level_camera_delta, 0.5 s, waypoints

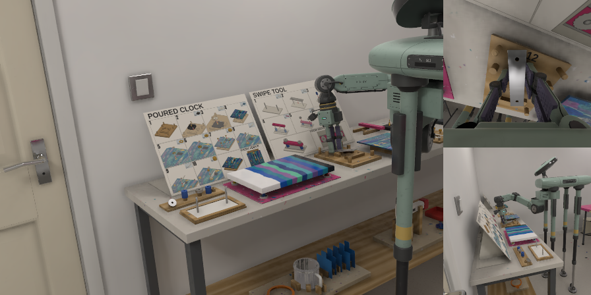R 389 504 1695, 9 98 -15, 64 6 77, 31. Base. Camera 539, -2 26 96, 100 9 0

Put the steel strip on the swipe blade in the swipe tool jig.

R487464490503497505491 B500500500
